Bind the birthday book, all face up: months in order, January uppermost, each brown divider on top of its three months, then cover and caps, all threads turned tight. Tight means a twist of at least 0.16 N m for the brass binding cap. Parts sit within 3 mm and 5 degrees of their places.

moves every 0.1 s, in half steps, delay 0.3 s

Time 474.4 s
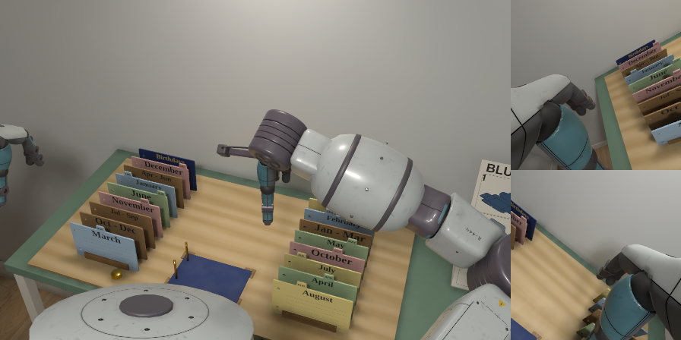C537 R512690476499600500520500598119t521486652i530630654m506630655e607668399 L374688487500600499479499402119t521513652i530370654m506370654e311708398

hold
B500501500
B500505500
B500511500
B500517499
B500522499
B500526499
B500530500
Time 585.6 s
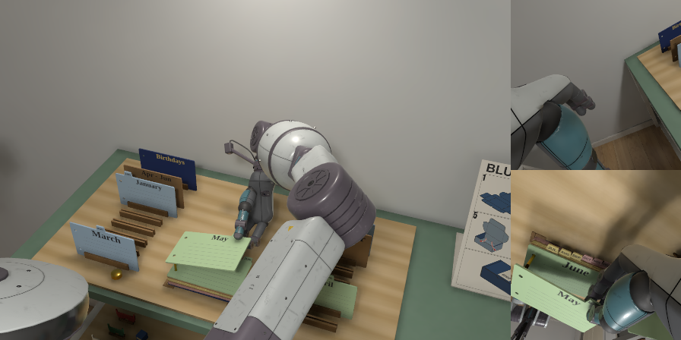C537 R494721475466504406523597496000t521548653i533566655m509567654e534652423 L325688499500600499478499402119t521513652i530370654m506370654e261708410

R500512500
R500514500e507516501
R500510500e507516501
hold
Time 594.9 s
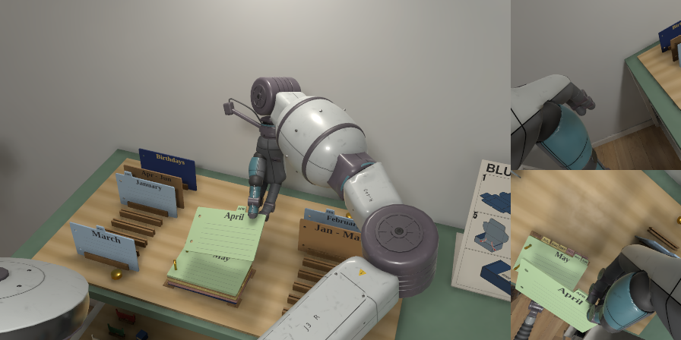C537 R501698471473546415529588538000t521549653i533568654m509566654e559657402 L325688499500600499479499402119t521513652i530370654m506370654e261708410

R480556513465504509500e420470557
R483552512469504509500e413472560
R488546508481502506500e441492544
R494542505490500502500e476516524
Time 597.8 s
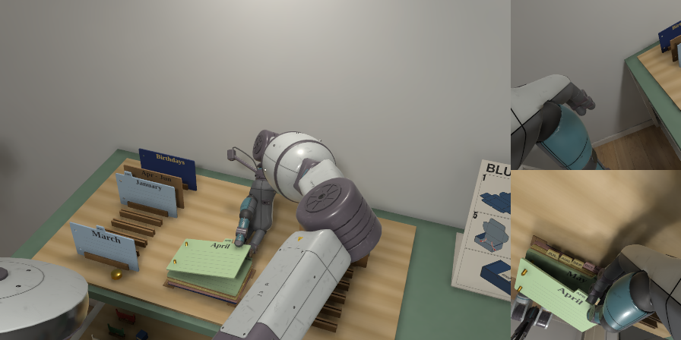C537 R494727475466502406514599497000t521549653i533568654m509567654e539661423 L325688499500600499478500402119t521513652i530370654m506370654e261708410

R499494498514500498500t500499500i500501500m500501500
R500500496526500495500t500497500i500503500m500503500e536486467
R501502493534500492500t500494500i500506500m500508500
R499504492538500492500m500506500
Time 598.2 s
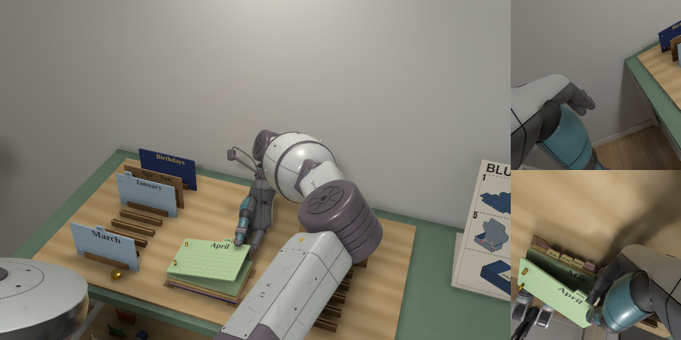C537 R494726475466502406515599497002t522547653i533570654m509568655e539661423 L325688499500600499478499402119t521513652i530370654m506370654e261708410

R497500493539498494500t500497500i500503500
R497502493539498494500e549492448
R501502497539498494500e548500450
R506502508539498494500
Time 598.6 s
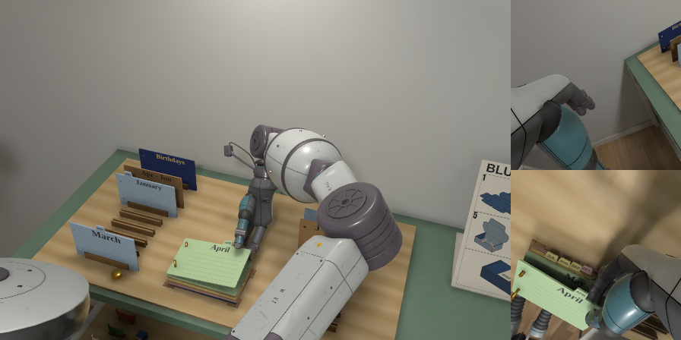C537 R494727474468525409519596519012t521542654i533575654m509574655e546656415 L325688499500600499478499402119t521513652i530370654m506370654e261708410

R512492532539498494500e528504470
R512480552538498492500e518506481
R503458560537498490500e501482488
R488432558538498487500e496474491
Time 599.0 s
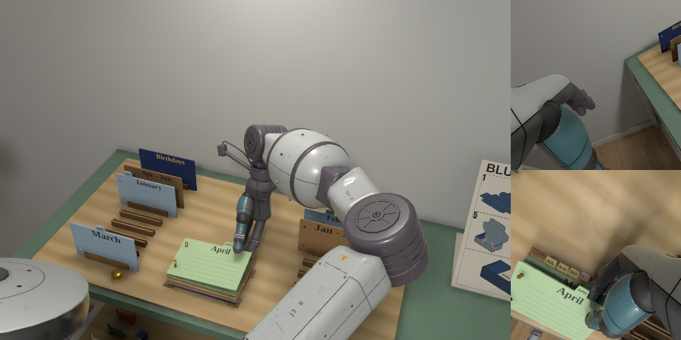C537 R494728474471551419523586546013t521541653i533575654m509575655e555654405 L325688499500600499478499402119t521513652i530370654m506370654e261708410

R480418553538498487500e494478496
R477422552537500486500e491480500
R466434557537500486500e487490510
R448450560536500488500
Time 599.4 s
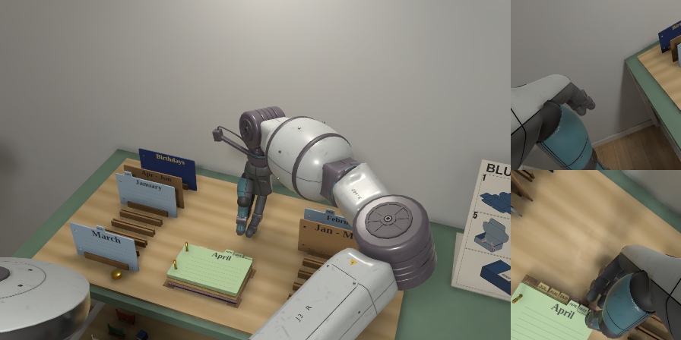C537 R495721487477573436527568568013t521541653i533575654m509575655e557652402 L325688499500600499478499402119t521513652i530370654m506370654e261708411

R429470562535500489500
R417480563534500487500
R408488563534498487500e445474540
R408492563534498487500e446490546
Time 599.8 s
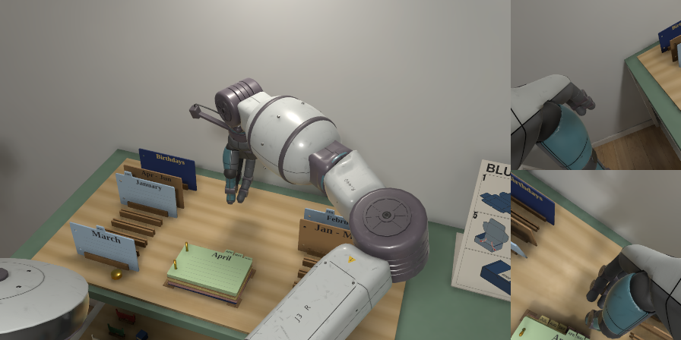C537 R488707499485589458532545583013t521541653i533575654m509575655e554649404 L325688499500600499478499402119t521513652i530370654m506370654e261708410

R408494563535500489500e448506550
R409498562535500489500
R413512556532500488500
R422524546526500490500
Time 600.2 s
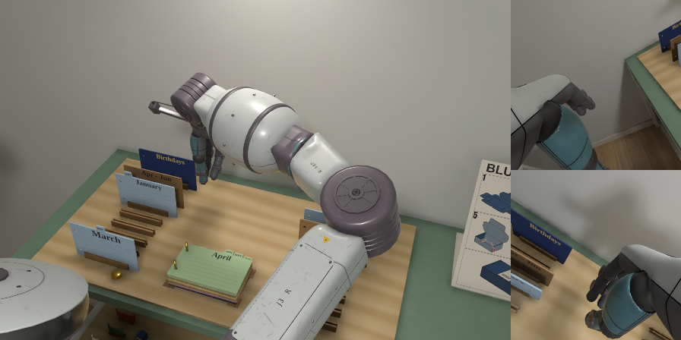C537 R470703514494598481534520592013t521541653i533575654m509575655e543645413 L325688499500600499478499402119t521513652i530370654m506370654e261708411

R439536531519498494500e457506532
R462540517512500497500
R483528505506500499500
hold
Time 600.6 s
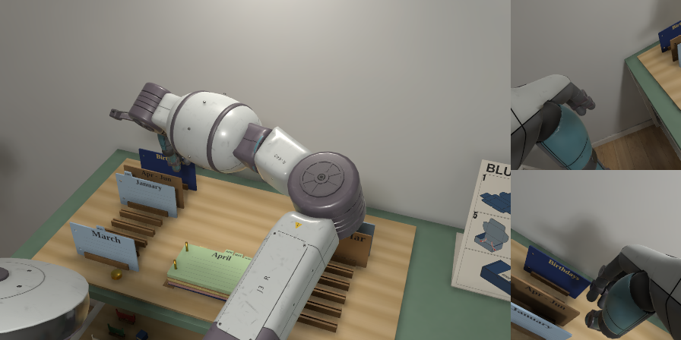C537 R453705526501600503535497594013t521541653i533575654m509575655e531646423 L325688499500600499478499402119t521513652i530370654m506370654e261708411

hold
hold
R498522501
R498542501
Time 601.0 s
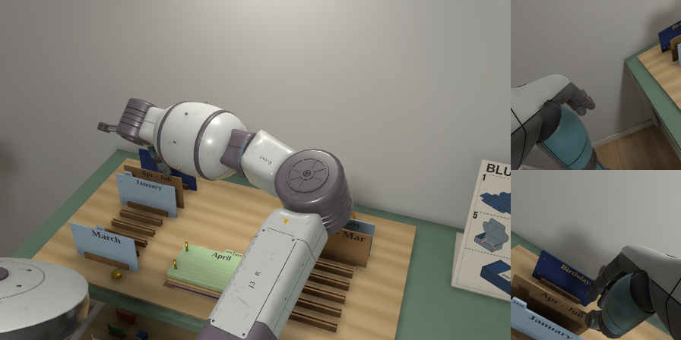C537 R448710529503600508534492594013t521541653i533575654m509575655e527647426 L325688499500600499478499402119t521513652i530370654m506370654e261708410

R501546502
R503532501e496508506
R500516500
R499504498
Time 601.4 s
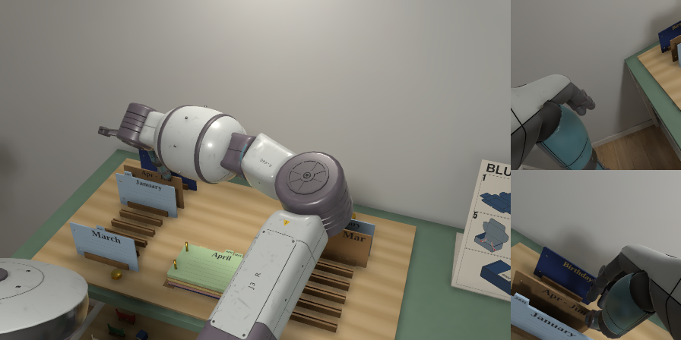C537 R447714529502600508534492594013t521541653i533575654m509575655e528650427 L325688499500600499479500402119t521513652i530370654m506370654e261708410

hold
Rt500503500i500499500m500497500
Rt500506500i500496500m500494500
Rt500506500
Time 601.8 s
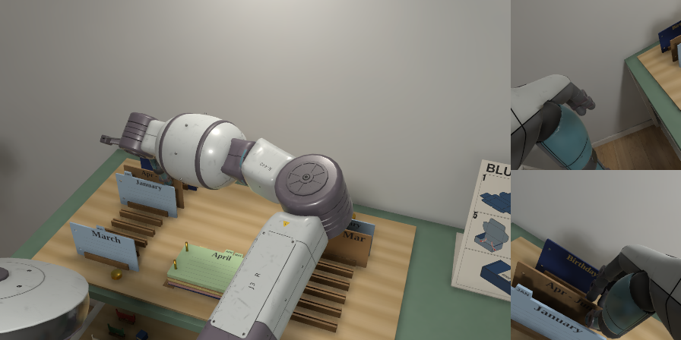C537 R447719529502600508534492594013t521541653i533575654m509575655e528651427 L325688499500600499478499402119t521513652i530370654m506370654e261708410

Rt500506499i500496500m500494499
Rt500505500i500495500m500494500
Rt500503500m500499500
Rt500499500i500495500
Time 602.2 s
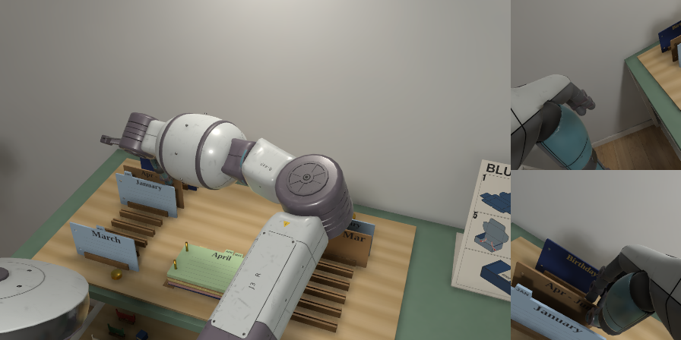C537 R448719529502600508534492594005t521546654i533573654m509570655e528651427 L325688499500600499478499402119t521513652i530370654m506370654e261708410

Rt500503499i500499500m499497499
Rt501508498i499498499m499494498
Rt501514496i499496498m499492497
Rt502517494i499494497m499492496
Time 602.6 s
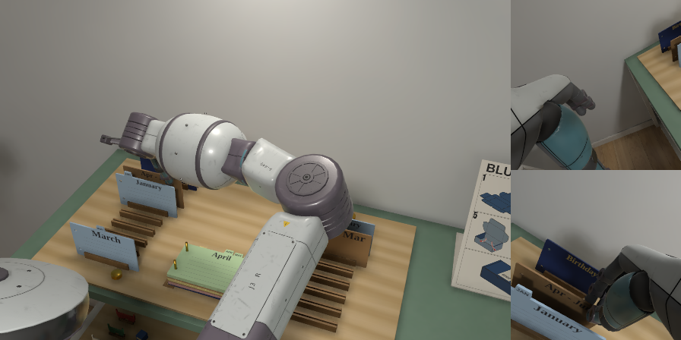C537 R447718529502600508534492594001t521547654i534568655m509569655e528651427 L325688499500600499478499402119t521513652i530370654m506370654e261708410

R500502500m499491496
hold
Rt501515495
R500496500
R500472500
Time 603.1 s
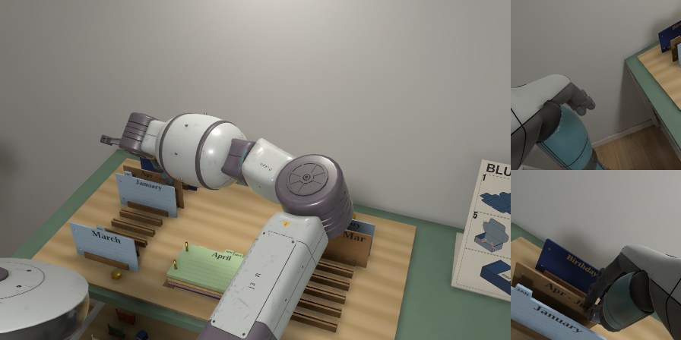C537 R447719529502600508534492594000t521549653i534568654m509567655e528651427 L325688499500600499478499402119t521513652i530370654m506370654e261708410

R504442498
R516414493e507460477
R529400487e515456469
R538394483e526476471
R543402479496500500500e531494475
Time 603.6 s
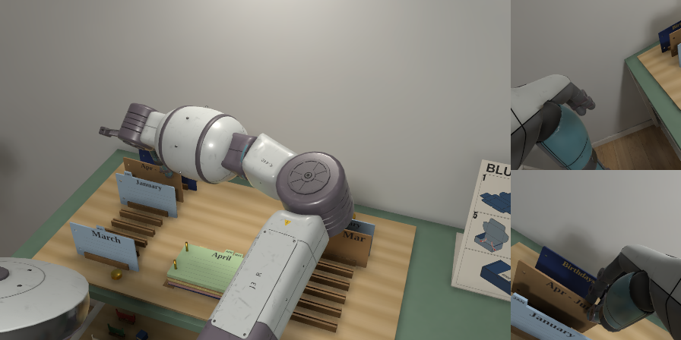C537 R448711529502600508534492594000t521549653i534568654m509567655e528649426 L325688499500600499478499402119t521513652i530370654m506370654e261708410

R550430469484502503500
R548460461471502509500
R543488455463504510500
R538506452461504511500
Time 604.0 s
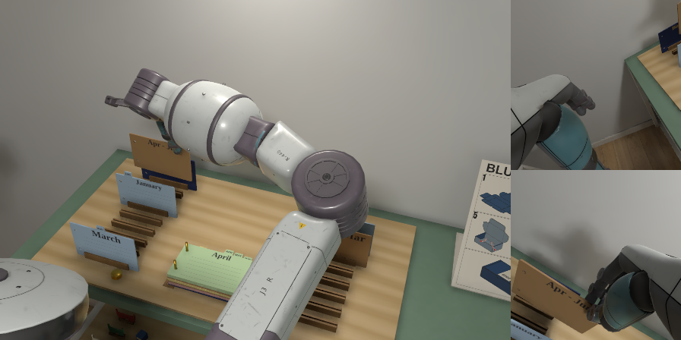C537 R456690525502600506535493594000t521549653i534568654m509567655e533643420 L325688499500600499478500402119t521513652i530370654m506370654e261708410

R535516451460504509500
R536518453458504510500e511508495
R536518453458502510500
R538516452459504512500
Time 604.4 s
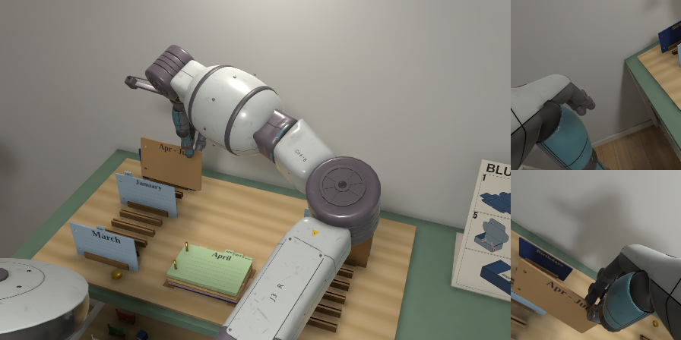C537 R465687514495598481537519591000t521549653i534568654m509567655e538644417 L325688499500600499478500402119t521513652i530370654m506370654e261708410

R537518451461504511500e512512497
R537520451458504510500e509508496
R535518451458504510500e509516500
R536520453458502510500e510522502
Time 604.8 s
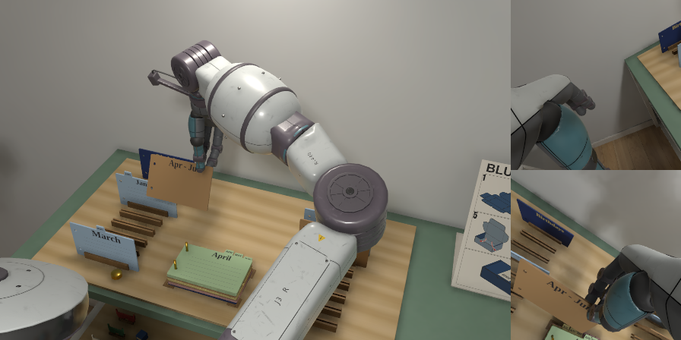C537 R473690502487588455536547581000t521549653i534568654m509567655e541647416 L325688499500600499478500402119t521513652i530370654m506370654e261708410

R536522453460502509500
R536522453460504509500
R535528456459504512500e511520500
R531534462459504512500e504510500
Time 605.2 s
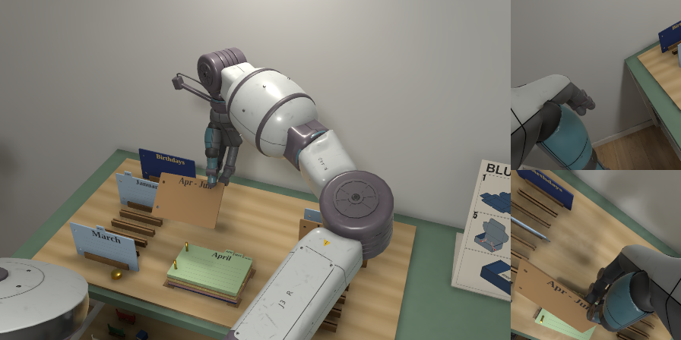C537 R480693491480570432533570563000t521549653i534568654m509567655e544650415 L325688499500600499478500402119t521513652i530370654m506370654e261708410

R528542470458504510500e494504507
R525550478460502509500e485502515
R523556483460502509500e474488516
R520558487461504511500e460474522
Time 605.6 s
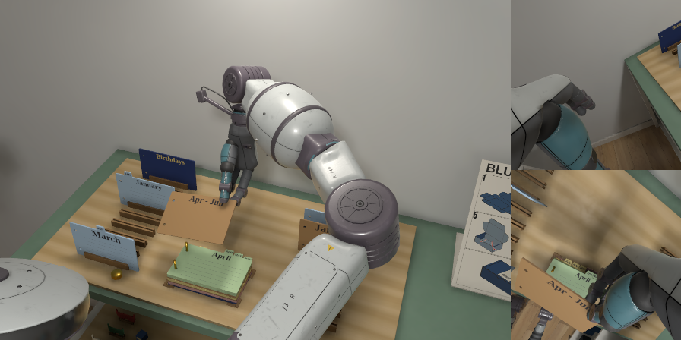C537 R487698481473547416528587539000t521549653i534568654m509567655e546654414 L325688499500600499478500402119t521513652i530370654m506370654e261708410

R518554487463504510500e447468528
R518552487468502508500e439468531
R513548490478502505500e459488525
R508542494488502503500e482510519
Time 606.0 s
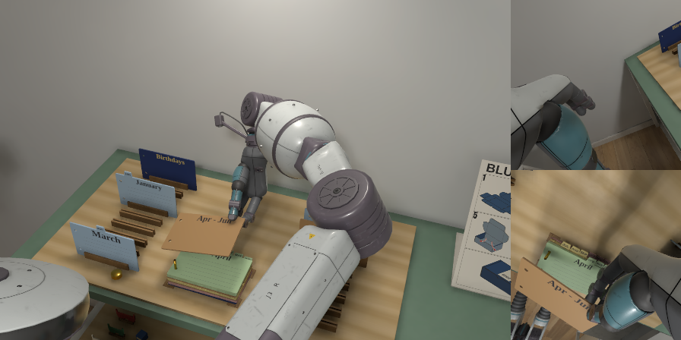C537 R491709477468518407522597511000t521549653i534568654m509567655e541652418 L325688499500600499479499402119t521513652i530370654m506370654e261708410

R505530498e500518509
R502514499e505512502
R500504500e504506500
Re501502502
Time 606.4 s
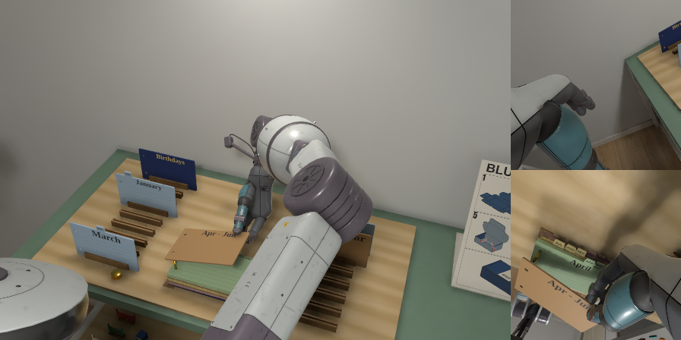C537 R494717475467503406518598496000t521549653i534568654m509566655e533650423 L325688499500600499478499402119t521513652i530370654m506370654e261708410

hold
hold
R501510497502500504500e513514499
R500516496502500510500e523526497
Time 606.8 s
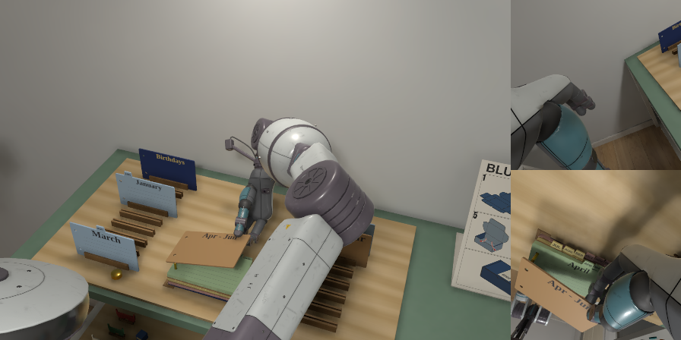C537 R494718475467503406518598497000t521549653i534568654m509566655e533651423 L325688499500600499478499402119t521513652i530370654m506370654e261708411

R501518497e522528495
R502514499e514522498
R500512500e513522499
R498512501e511522500
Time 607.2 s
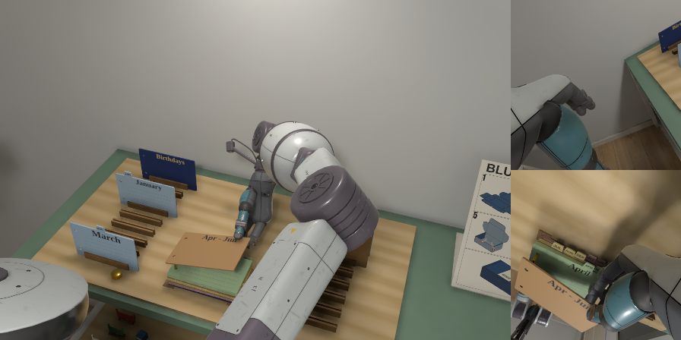C537 R494721475467503406514599498000t521549653i534568654m509566655e536654423 L325688499500600499478499402119t521513652i530370654m506370654e261708410

R499516498e511522500
R500514500e509520500
Re503512503
R500504500t500515495i498493498
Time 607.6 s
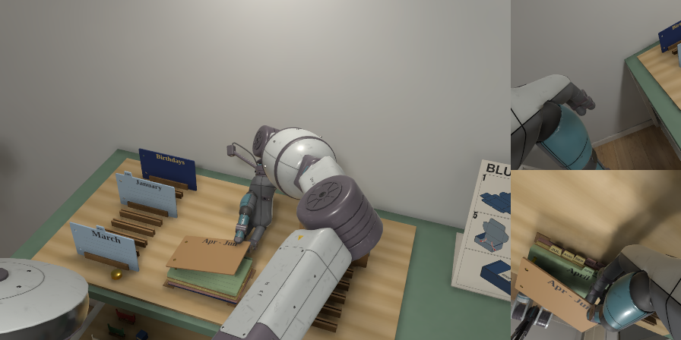C537 R494724475467503406514599498000t521549653i534568654m509566655e538659423 L325688499500600499478499402119t521513652i530370654m506370654e261708411

hold
hold
R502508499
R500516500t500511496i499495498m500494497
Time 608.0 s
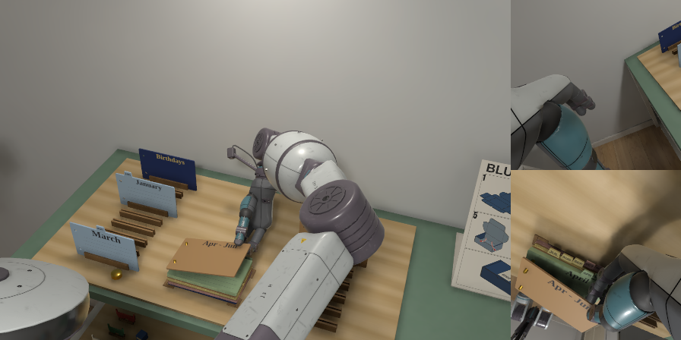C537 R494725475467503406514599498000t521549653i534568654m509566655e539661423 L325688499500600499478499402119t521513652i530370654m506370654e261708411

R500510500t500504499i500498499m500498499
R500498500t500499500i500501500m500501500
R500490500
R500490500502498499500i500501500m500501500
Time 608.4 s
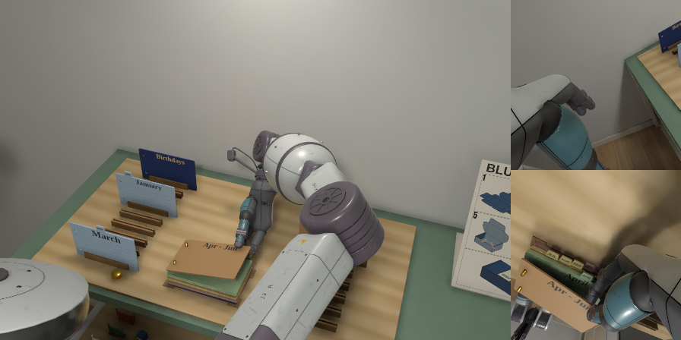C537 R494727475466503406514599498000t521549653i533568654m509566655e540662423 L325688499500600499478499402119t521513652i530370654m506370654e261708410

R499494498514498496500t500500499i500501500m500501500
R498498495526500495500t500497500i500503500m500503500e530478469
R499498492534500494500t500493500i500507500m499508499e547482453
R498500490538500492500m500507499e544476452
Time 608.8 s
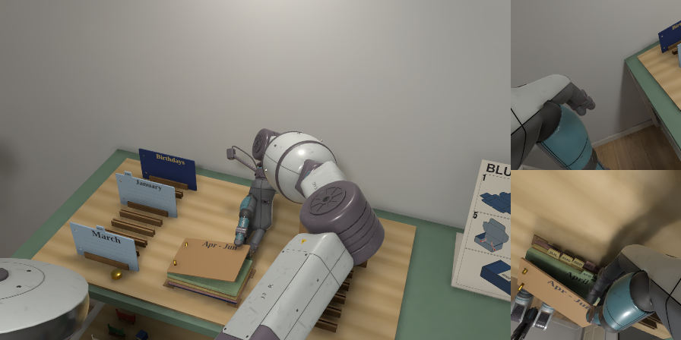C537 R494726475467504406515599499002t521547654i533570655m509568655e540661423 L325688499500600499478499402119t521514652i530370654m506370654e261708410

R499500492540500491500t500496500i500504500m500504499
R497502493539498494500t500499500i500499500e544482447
R499500498539498494500i500499500e549500448
R503500503539498494500i500499500
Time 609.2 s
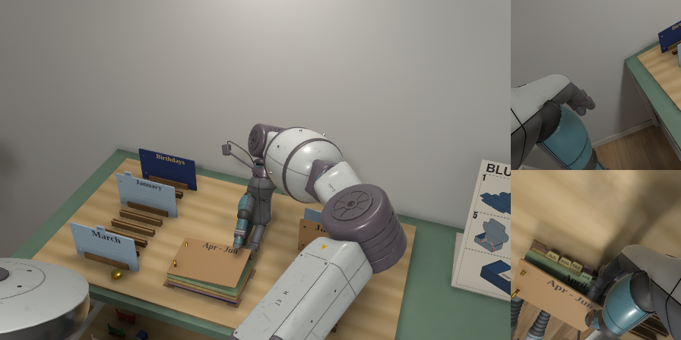C537 R494727473469529410520595524014t521541654i533576655m509576655e547657415 L325688499500600499478499402119t521513652i530370654m506370654e261708410

R506496513539498494500
R502484519538496492500e530504465
R482458508537498490500e529498461
R465432489538498487500e526492460
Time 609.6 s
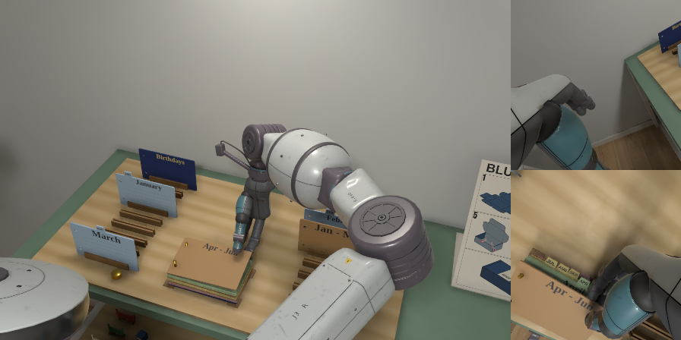C537 R494728474472555421523583550014t521540654i533575655m509576654e556655404 L325688499500600499478499402119t521513652i530370654m506370654e261708410

R454418479538498487500e521490464
R448422477538500487500e515498476
R434436479536500488500e506504493
R418452484534500487500e491496510
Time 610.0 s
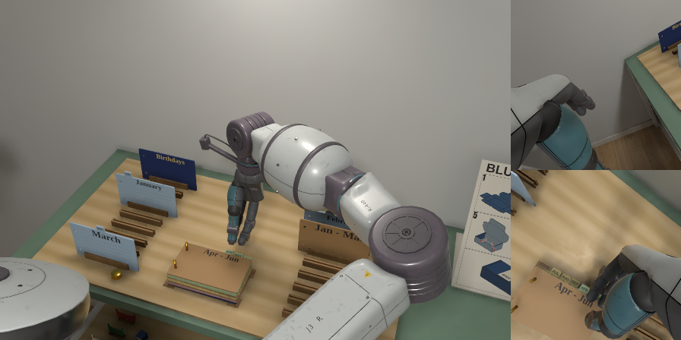C537 R490718475479577439528564572014t521541654i533575655m509576654e561653396 L325688499500600499478499402119t521513652i530370654m506370654e261708410

R400470487532500488500e475494533
R389482490532500488500e462490548
R384490490533498490500e450476551
R386490489533498490500e437458550
